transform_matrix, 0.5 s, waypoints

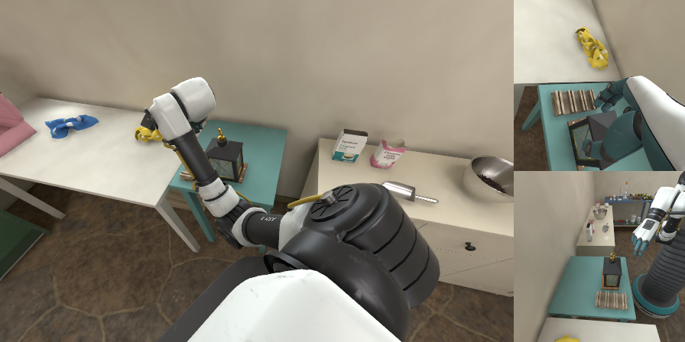R 499 -241 302, 0 0 -100, 98 -18 0, 50, tips 15 15 124, 23 80 125, 6 80 125, -10 40 66, -21 39 60. Base. Head -47 51. Camera 44 -57 719, 43 -45 -78, -73 -69 0
matrix: 0.177 0.984 0.000 0.499 0.984 -0.177 -0.003 -0.241 -0.003 0.001 -1.000 0.302; gripper: 0.050; thumb: 0.015 0.015 0.124; index: 0.023 0.080 0.125; middle: 0.006 0.080 0.125; ring: -0.010 0.040 0.066; little: -0.021 0.039 0.060
base: 0.000 0.000 0.000
head: -0.812 0.895

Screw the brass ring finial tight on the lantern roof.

matrix: 0.190 0.982 -0.001 0.498 0.982 -0.190 -0.005 -0.237 -0.005 0.000 -1.000 0.302; gripper: 0.051; thumb: 0.015 0.015 0.125
